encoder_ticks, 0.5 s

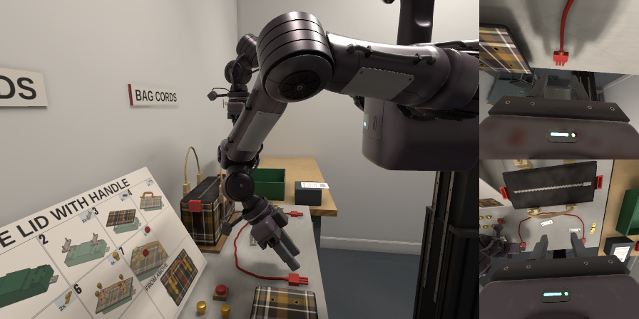R joints 132 14 -120 90 -71 40 -17, 506 -54 299, 1 1 -100, 0 -100 -1, 46. L joints 101 29 -132 97 -73 39 -33, 335 195 65, -61 2 -79, -3 -100 0, 46. Torso joints 752. Base. Camera 344 735 410, 20 -96 -21, -98 -20 -3
3545,2203,684,3070,1242,2497,1851,46,3199,2379,549,3152,1222,2486,1672,46,752,0,0,2048

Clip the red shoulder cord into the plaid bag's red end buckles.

3466,2328,647,3211,1245,2509,1848,46,3190,2375,546,3142,1226,2487,1667,46,753,0,0,2048
